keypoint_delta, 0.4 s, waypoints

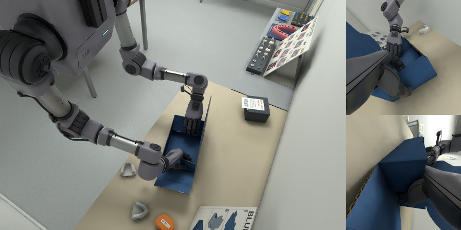R 79 924 433, 68 72 -12, 24 -7 97, 0, tips 13 40 123, 21 54 125, 5 52 126, -11 51 122, -29 53 109. L 102 901 634, -5 98 -20, 24 20 95, 54, tips 15 -16 124, 24 -84 125, 5 -86 125, -14 -82 122, -35 -79 110. Base. Camera 944, 2 79 61, 100 -3 0

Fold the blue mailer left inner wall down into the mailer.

R496508501502499501502499501t504518493i499490496m500494497r500498499l500500500 L500510495500496503506508525t500494499i500508500m500506499r500501500l501504499 B500500500
